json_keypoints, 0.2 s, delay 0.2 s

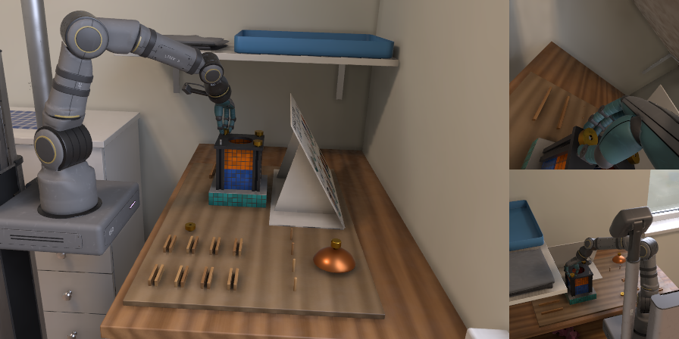R 404 281 996, -1 -1 -100, 38 92 -1, 18, tips 12 23 104, 21 53 105, 6 55 105. Base. Camera 579 -1007 1344, -6 94 -34, 100 8 3
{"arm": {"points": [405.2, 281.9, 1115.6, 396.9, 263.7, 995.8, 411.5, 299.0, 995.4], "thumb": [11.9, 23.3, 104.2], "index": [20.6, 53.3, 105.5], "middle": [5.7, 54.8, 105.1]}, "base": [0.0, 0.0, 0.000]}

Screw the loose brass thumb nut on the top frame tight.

{"arm": {"points": [404.3, 280.6, 1116.1, 393.0, 275.7, 996.1, 414.2, 285.8, 996.0], "thumb": [14.9, 34.3, 101.2], "index": [19.5, 47.7, 103.8], "middle": [5.3, 48.7, 102.7]}, "base": [0.1, -0.1, 0.000]}
